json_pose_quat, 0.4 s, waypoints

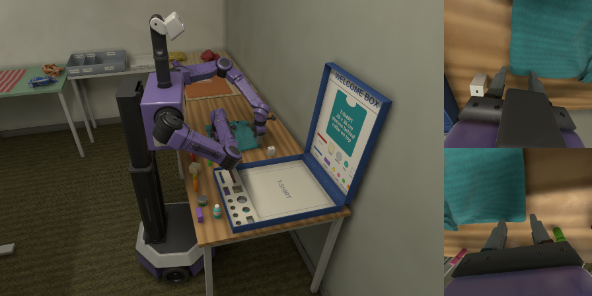R 292 109 66, -2 16 -99, 16 -97 -16, 49. L 527 149 66, -3 17 -99, -16 97 17, 49. Base. Camera 212 -1259 1056, 6 80 -59, 100 -8 0
{"right": {"position": [0.292, 0.109, 0.066], "rotation": [0.082, -0.993, -0.082, 0.006], "gripper": 0.049}, "left": {"position": [0.527, 0.149, 0.066], "rotation": [0.008, 0.081, -0.993, -0.085], "gripper": 0.049}, "base": [0.000, 0.000, 0.000]}

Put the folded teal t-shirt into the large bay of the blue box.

{"right": {"position": [0.292, 0.108, 0.026], "rotation": [0.075, -0.994, -0.082, 0.007]}, "left": {"position": [0.527, 0.149, 0.025], "rotation": [0.005, 0.083, -0.994, -0.076]}}
